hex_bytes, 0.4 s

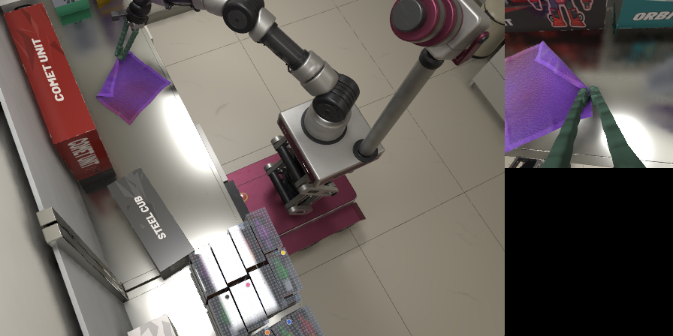R -330 1423 1032, -40 87 -30, -64 -2 77, 3. Camera 1837, 9 91 39, 100 -10 0

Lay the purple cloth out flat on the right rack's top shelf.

8018168138337F573DF18
